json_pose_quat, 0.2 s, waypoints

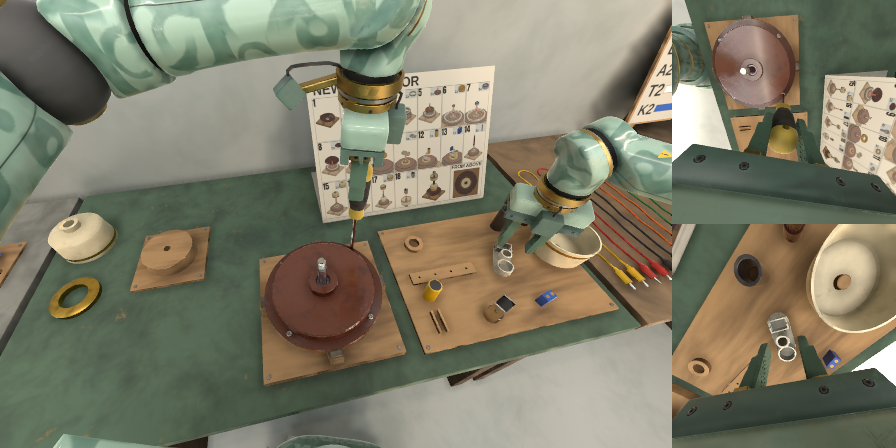R 509 -311 64, 1 0 -100, -30 -95 0, 39. L 462 7 232, 1 3 -100, 100 0 1, 31. Base. Head 6 50. Camera 162 7 495, 64 6 -77, 10 -100 0
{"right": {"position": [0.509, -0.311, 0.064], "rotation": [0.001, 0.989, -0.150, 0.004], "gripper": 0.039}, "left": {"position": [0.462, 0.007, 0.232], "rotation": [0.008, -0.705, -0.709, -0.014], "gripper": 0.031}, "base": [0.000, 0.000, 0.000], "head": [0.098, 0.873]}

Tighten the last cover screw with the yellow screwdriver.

{"right": {"rotation": [0.001, 0.988, -0.153, 0.004]}, "left": {"position": [0.462, 0.007, 0.230], "rotation": [0.003, -0.856, -0.517, -0.009], "gripper": 0.022}, "base": [0.000, 0.000, -0.001], "head": [0.116, 0.881]}
